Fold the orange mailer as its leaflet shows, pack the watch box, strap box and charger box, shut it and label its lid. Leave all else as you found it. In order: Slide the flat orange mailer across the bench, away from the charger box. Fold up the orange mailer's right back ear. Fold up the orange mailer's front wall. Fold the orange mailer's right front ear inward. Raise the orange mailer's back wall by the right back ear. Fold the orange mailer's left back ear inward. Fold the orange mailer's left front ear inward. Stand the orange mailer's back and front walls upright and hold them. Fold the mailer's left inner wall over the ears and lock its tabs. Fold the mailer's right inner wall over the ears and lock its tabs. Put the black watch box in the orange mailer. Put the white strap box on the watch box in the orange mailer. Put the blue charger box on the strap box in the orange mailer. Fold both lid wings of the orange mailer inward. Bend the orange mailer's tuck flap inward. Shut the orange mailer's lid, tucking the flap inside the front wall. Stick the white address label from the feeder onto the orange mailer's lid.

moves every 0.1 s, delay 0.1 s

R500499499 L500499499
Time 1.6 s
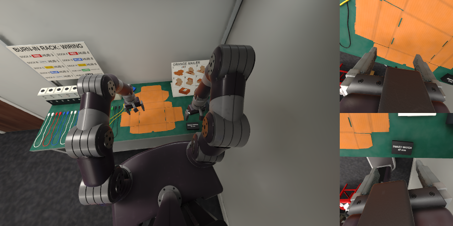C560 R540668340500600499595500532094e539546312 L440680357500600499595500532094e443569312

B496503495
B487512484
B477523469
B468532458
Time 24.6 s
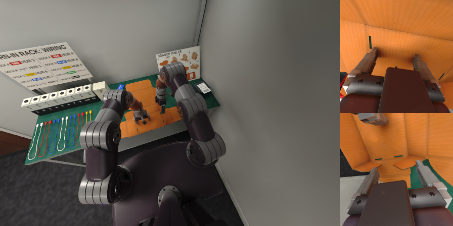C560 R483693370494598481468517593094e505580344 L446714353500600500595500532090e447595320

R508502475495500498500
R507505477
R506507480499500500500
R504509487505500502500
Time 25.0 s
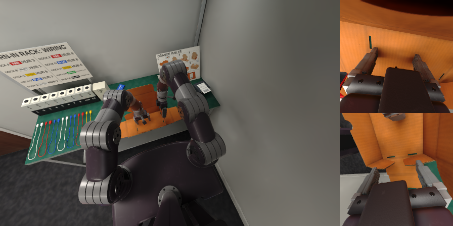C560 R487694361496597476468521592093e505578342 L446714353500600500595500532090e447595320

R502509495511500504500
R498505505513500504500
R496503511512500504500
R497505508507500502500
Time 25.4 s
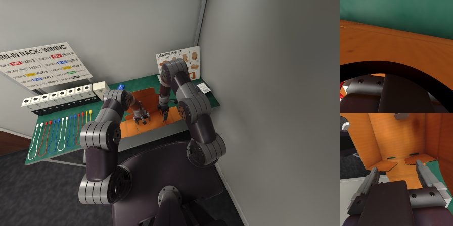C560 R487695361490599492467504594093e506574340 L446714353500600500595500532090e447595320

R500507502503500501488
R500508499
R500508499501500500489
R500510498
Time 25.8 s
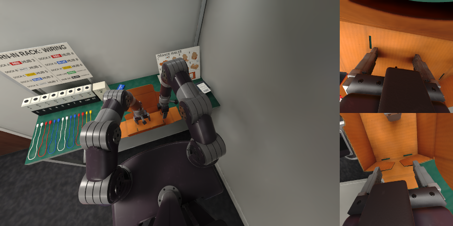C560 R487696362488599497467499594069e506575340 L446714353500600500595500532090e447595320

R499509498500500500488
R497510497500500500500
R494508497501500500488
R492508496
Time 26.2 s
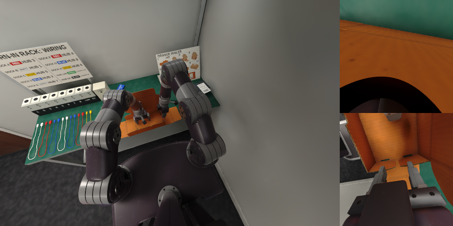C560 R486698362488599498467498594044e505576340 L446714353500600500595500532090e446595320

R489506498
R490506498
hold
hold
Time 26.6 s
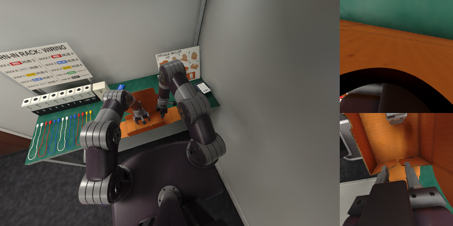C560 R484698361489599498466498594042e503576340 L446714353500600500595500532090e446595320

hold
L493497492505500496481
L484485487509499492460
L473480486512498490468
